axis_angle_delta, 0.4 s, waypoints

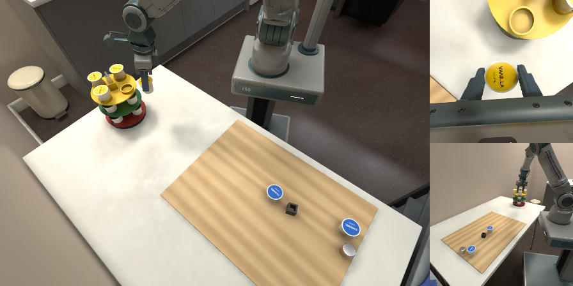R 351 -388 210, 10 -18 -98, -89 -45 -1, 49. Base. Camera 862 5 743, -52 -16 -84, -26 97 -3

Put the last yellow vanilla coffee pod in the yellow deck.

position: -0.2 -8.3 0.7; rotation: -0.10 0.03 0.99 1.5; gripper: 4.6
base: 0.0 0.0 0.0
